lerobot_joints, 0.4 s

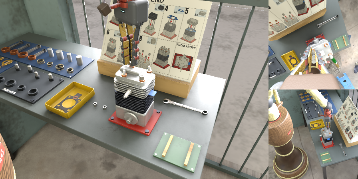R joints -21 22 37 86 0 34 -1, 567 203 226, 0 0 -100, 37 -93 0, 11. Torso joints 408. Camera 403 -329 542, 24 75 -62, 95 -31 -1
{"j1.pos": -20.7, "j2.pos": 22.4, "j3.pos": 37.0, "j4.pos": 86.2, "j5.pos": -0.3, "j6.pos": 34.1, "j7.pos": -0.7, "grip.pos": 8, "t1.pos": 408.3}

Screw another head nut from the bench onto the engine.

{"j1.pos": -20.8, "j2.pos": 22.3, "j3.pos": 37.1, "j4.pos": 86.2, "j5.pos": -0.4, "j6.pos": 33.9, "j7.pos": 56.0, "grip.pos": 6, "t1.pos": 408.3}
